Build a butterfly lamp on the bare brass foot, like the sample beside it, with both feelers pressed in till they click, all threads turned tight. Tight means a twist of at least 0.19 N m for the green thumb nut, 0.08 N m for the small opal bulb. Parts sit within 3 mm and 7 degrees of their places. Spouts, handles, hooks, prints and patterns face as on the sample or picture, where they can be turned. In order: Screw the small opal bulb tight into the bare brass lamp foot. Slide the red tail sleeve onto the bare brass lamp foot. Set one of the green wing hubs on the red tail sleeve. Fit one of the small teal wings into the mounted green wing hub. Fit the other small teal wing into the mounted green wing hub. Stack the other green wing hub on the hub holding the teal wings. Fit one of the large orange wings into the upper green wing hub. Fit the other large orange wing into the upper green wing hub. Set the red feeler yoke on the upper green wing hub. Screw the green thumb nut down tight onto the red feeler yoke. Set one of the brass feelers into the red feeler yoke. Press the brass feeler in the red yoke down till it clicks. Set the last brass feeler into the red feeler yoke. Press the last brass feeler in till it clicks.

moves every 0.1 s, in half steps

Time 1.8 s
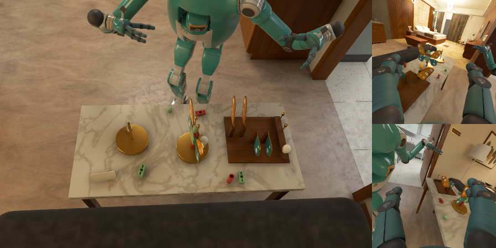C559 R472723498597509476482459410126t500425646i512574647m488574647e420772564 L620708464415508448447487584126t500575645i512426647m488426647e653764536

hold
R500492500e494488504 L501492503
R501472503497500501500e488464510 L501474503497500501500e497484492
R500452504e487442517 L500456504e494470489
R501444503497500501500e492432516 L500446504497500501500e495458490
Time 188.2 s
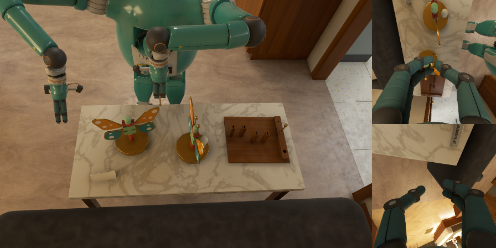C559 R395741400490591459534464413034t500474645i512525647m488525647e353662477 L486706407501600495494505600000t500509645i512490646m488493646e560655431

L394506487498474499500e396494481
L395512488497474501500e395498488
L407528490497476501500
L426540491497478501500
L457554494499486502500
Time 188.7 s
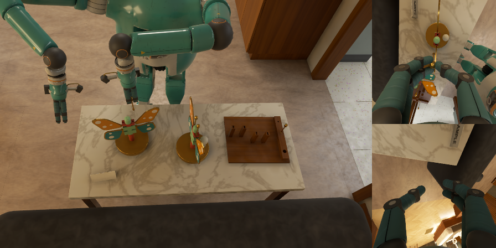C559 R395741400490591459534464413034t500474645i512525647m488525647e353662477 L462713405502600494472506596000t500509645i512490646m488493646e534656427

L485560499499492502500
L498548499
L500528500
L500512500
R500500500 L500506500
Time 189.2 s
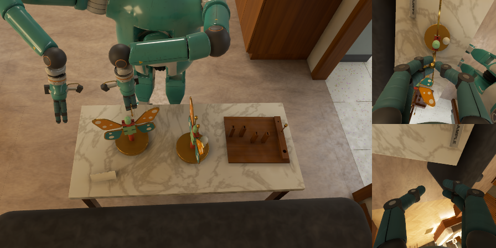C559 R395740400490591459534464413034t500474645i512525647m488525647e353662477 L461722405502600494470506595000t500509645i512490646m488493646e533661425

hold
hold
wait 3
L498510499
L498520499502500501500m500504499
L498528499
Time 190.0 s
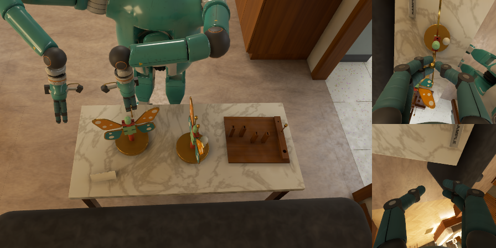C559 R395740400490591459534464413034t500474645i512525647m488525647e354662476 L461724404501600494470506595000t500509645i512490646m488493646e533663425

L498530499
L499528502e499508497
L499526502e499506497
L500520500
L500516500
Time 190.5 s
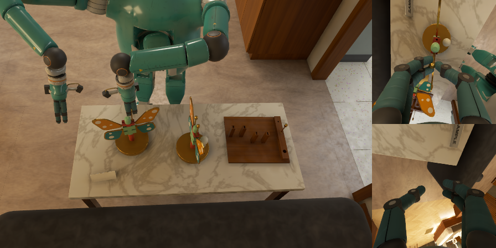C559 R395741400490591459534464413034t500474645i512525647m488525647e353662476 L461732405501600495470505595001t500509645i512490646m488493646e532666424

L500512500
L500512500
hold
L500502500
hold
hold
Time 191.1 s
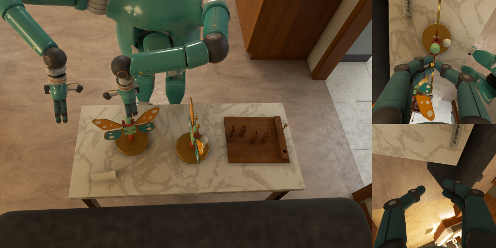C559 R395741400490591459534464413034t500474645i512525647m488525647e353662476 L461734405501600495470505595000t500509645i512490646m488493646e532667423

Lt500497498i500504498m500502499
Lt500501500i500501500m500500501
Lt500501500i500498500m500498500
Lt500502500i500497500m500497500
L500500500t500503500i500496500m500495500
